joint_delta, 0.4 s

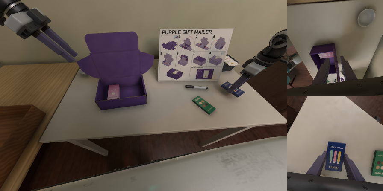R joints 103 82 -106 79 -88 87 -23, 410 -585 834, 0 0 -100, -34 94 0, 57. L joints 103 28 -86 37 -64 102 -76, 603 226 1007, -5 -45 -89, 100 -4 -3, 36. Torso joints 273. Base. Camera 144 -14 1235, 61 -12 -79, -19 -98 0

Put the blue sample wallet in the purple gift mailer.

R542494544489490587497496 B500500500
